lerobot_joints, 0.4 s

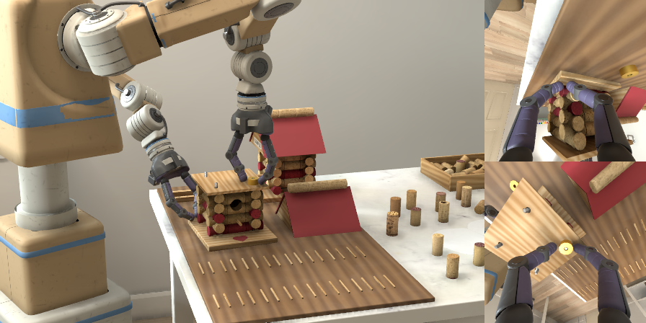R joints 113 28 -126 112 -59 8 -124, 364 -236 141, 0 0 -100, 43 -90 0, 26, tips 0 -22 145, 0 21 146. L joints 62 8 -100 94 -32 -26 -19, 300 -103 36, 10 -64 -76, 99 15 1, 4, tips 0 10 146, 0 -10 147. Torso joints 496. Base. Camera -611 -1517 658, 57 77 -29, 80 -60 -1
{"right_j1.pos": 113.0, "right_j2.pos": 27.6, "right_j3.pos": -126.2, "right_j4.pos": 112.3, "right_j5.pos": -59.4, "right_j6.pos": 8.1, "right_j7.pos": -124.4, "right_grip.pos": 21, "right_thumb_x.pos": 0.0, "right_thumb_y.pos": -21.7, "right_thumb_z.pos": 145.4, "right_index_x.pos": 0.0, "right_index_y.pos": 20.9, "right_index_z.pos": 146.1, "left_j1.pos": 61.6, "left_j2.pos": 7.9, "left_j3.pos": -100.1, "left_j4.pos": 94.1, "left_j5.pos": -32.1, "left_j6.pos": -25.6, "left_j7.pos": -18.5, "left_grip.pos": 3, "left_thumb_x.pos": 0.0, "left_thumb_y.pos": 10.0, "left_thumb_z.pos": 146.1, "left_index_x.pos": 0.0, "left_index_y.pos": -10.5, "left_index_z.pos": 146.7, "t1.pos": 495.7, "forward.pos": 0.0, "left.pos": 0.0, "turn_left.pos": 0.0}

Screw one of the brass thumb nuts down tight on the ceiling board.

{"right_j1.pos": 114.8, "right_j2.pos": 26.7, "right_j3.pos": -129.3, "right_j4.pos": 112.5, "right_j5.pos": -56.4, "right_j6.pos": 8.9, "right_j7.pos": -163.6, "right_grip.pos": 25, "right_thumb_x.pos": 0.0, "right_thumb_y.pos": -23.7, "right_thumb_z.pos": 146.4, "right_index_x.pos": 0.0, "right_index_y.pos": 22.9, "right_index_z.pos": 147.1, "left_j1.pos": 61.2, "left_j2.pos": 7.6, "left_j3.pos": -100.4, "left_j4.pos": 93.2, "left_j5.pos": -32.2, "left_j6.pos": -25.2, "left_j7.pos": -18.8, "left_grip.pos": 7, "left_thumb_x.pos": 0.0, "left_thumb_y.pos": 13.7, "left_thumb_z.pos": 147.7, "left_index_x.pos": 0.0, "left_index_y.pos": -11.5, "left_index_z.pos": 147.7, "t1.pos": 495.2, "forward.pos": 0.0, "left.pos": -0.1, "turn_left.pos": 0.0}
